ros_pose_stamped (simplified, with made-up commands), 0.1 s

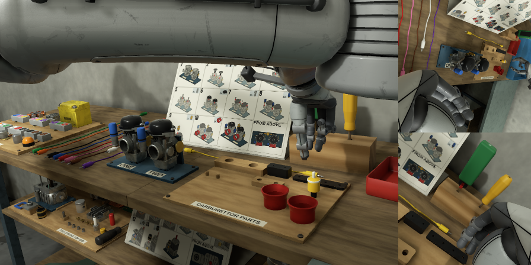R 647 -355 935, 0 0 -100, 100 1 0, 35, tips 14 25 134, 25 76 135, 7 77 135, -11 43 72. L 576 360 1159, -58 -80 18, -27 39 88, 22, tips 15 -31 134, 25 -69 136, 6 -70 135, -11 -70 131. Base. Camera -33 -636 1204, 74 60 -30, 61 -79 -8
right_pose: {position: {x: 0.6469, y: -0.3552, z: 0.9351}, orientation: {x: -0.702, y: -0.712, z: 0.000, w: 0.002}}
right_gripper: {position: 0.0354}
right_thumb: {thumb_x: 0.0144, thumb_y: 0.0250, thumb_z: 0.1341}
right_index: {index_x: 0.0255, index_y: 0.0765, index_z: 0.1355}
right_middle: {middle_x: 0.0067, middle_y: 0.0767, middle_z: 0.1350}
right_ring: {ring_x: -0.0107, ring_y: 0.0433, ring_z: 0.0717}
left_pose: {position: {x: 0.5759, y: 0.3597, z: 1.1593}, orientation: {x: 0.549, y: -0.331, z: -0.063, w: 0.765}}
left_gripper: {position: 0.0219}
left_thumb: {thumb_x: 0.0154, thumb_y: -0.0314, thumb_z: 0.1344}
left_index: {index_x: 0.0248, index_y: -0.0690, index_z: 0.1356}
left_middle: {middle_x: 0.0063, middle_y: -0.0700, middle_z: 0.1354}
left_ring: {ring_x: -0.0112, ring_y: -0.0702, ring_z: 0.1313}
base: {forward: 0.0000, left: 0.0000, turn_left: 0.000}

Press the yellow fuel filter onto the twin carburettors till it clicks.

right_pose: {position: {x: 0.6488, y: -0.3657, z: 0.9335}, orientation: {x: -0.706, y: -0.708, z: 0.001, w: -0.001}}
right_gripper: {position: 0.0360}
right_thumb: {thumb_x: 0.0141, thumb_y: 0.0242, thumb_z: 0.1344}
right_index: {index_x: 0.0254, index_y: 0.0762, index_z: 0.1356}
right_middle: {middle_x: 0.0072, middle_y: 0.0768, middle_z: 0.1352}
right_ring: {ring_x: -0.0107, ring_y: 0.0433, ring_z: 0.0720}
left_pose: {position: {x: 0.5759, y: 0.3598, z: 1.1592}, orientation: {x: 0.548, y: -0.331, z: -0.063, w: 0.765}}
left_gripper: {position: 0.0220}
left_thumb: {thumb_x: 0.0155, thumb_y: -0.0318, thumb_z: 0.1352}
left_index: {index_x: 0.0248, index_y: -0.0692, index_z: 0.1356}
left_ring: {ring_x: -0.0112, ring_y: -0.0705, ring_z: 0.1313}
base: {forward: 0.0000, left: 0.0002, turn_left: 0.000}
